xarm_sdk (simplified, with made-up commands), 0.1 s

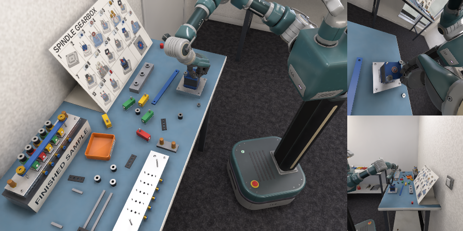R 478 -113 107, 0 0 -100, -91 -40 0, 7, tips 15 36 124, 24 58 125, 6 59 125, -11 43 56, -22 41 51. Base. Camera 713 699 915, -11 -60 -79, -99 17 0
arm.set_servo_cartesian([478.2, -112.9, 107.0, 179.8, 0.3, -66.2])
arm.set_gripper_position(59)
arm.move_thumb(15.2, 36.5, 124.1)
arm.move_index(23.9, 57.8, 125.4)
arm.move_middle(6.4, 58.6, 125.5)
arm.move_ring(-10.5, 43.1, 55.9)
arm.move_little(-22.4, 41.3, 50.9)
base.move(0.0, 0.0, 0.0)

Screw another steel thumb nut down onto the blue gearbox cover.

arm.set_servo_cartesian([479.1, -114.6, 106.4, 179.8, 0.4, -96.2])
arm.set_gripper_position(0)
arm.move_thumb(19.2, 47.5, 120.0)
arm.move_index(22.9, 53.3, 124.0)
arm.move_middle(6.4, 53.6, 123.5)
arm.move_ring(-10.7, 43.3, 55.6)
arm.move_little(-22.0, 41.3, 50.8)
